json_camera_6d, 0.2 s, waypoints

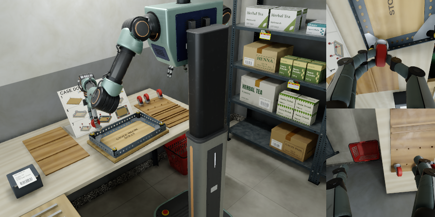R 102 -251 1941, 6 89 46, -82 31 -49, 126, tips 0 -75 146, 12 74 147, -12 74 147. L -376 63 1519, 6 89 45, 44 39 -81, 14, tips 0 16 145, 12 -15 147, -12 -15 146. Base. Camera 895, -6 -89 -46
{"right": {"position": [0.102, -0.251, 1.941], "rotation": [0.572, 0.344, -0.745, -0.818, 0.305, -0.487], "gripper": 0.126, "thumb": [0.000, -0.075, 0.146], "index": [0.012, 0.074, 0.147], "middle": [-0.012, 0.074, 0.147]}, "left": {"position": [-0.376, 0.063, 1.519], "rotation": [0.896, -0.248, 0.368, 0.440, 0.385, -0.811], "gripper": 0.014, "thumb": [0.000, 0.016, 0.145], "index": [0.012, -0.015, 0.147], "middle": [-0.012, -0.015, 0.146]}, "base": [0.000, 0.000, 0.000]}

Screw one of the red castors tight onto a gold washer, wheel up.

{"right": {"position": [0.102, -0.251, 1.940], "rotation": [0.572, 0.344, -0.745, -0.818, 0.306, -0.487], "gripper": 0.126, "thumb": [0.000, -0.075, 0.146], "index": [0.012, 0.074, 0.147], "middle": [-0.012, 0.074, 0.147]}, "left": {"position": [-0.377, 0.063, 1.518], "rotation": [0.896, -0.249, 0.368, 0.440, 0.386, -0.811], "gripper": 0.000, "thumb": [0.000, -0.006, 0.134], "index": [0.012, 0.004, 0.139], "middle": [-0.012, 0.001, 0.140]}, "base": [0.019, 0.003, 0.110]}
